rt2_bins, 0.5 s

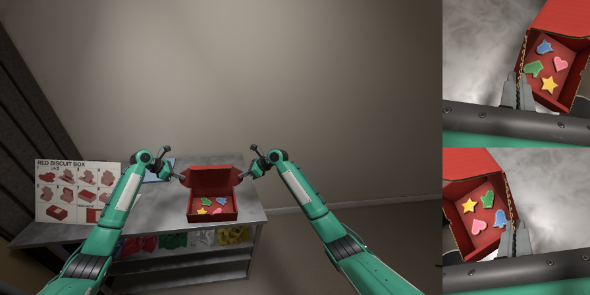R 695 -170 1026, 29 65 -70, 88 -46 -6, 2. L 714 126 1028, 19 -68 -71, -94 -33 7, 2. Base. Camera 145 -10 1539, 85 -9 -52, -11 -99 0

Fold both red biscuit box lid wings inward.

0 115 136 127 127 117 59 254 114 122 127 128 115 199 254 128 128 128
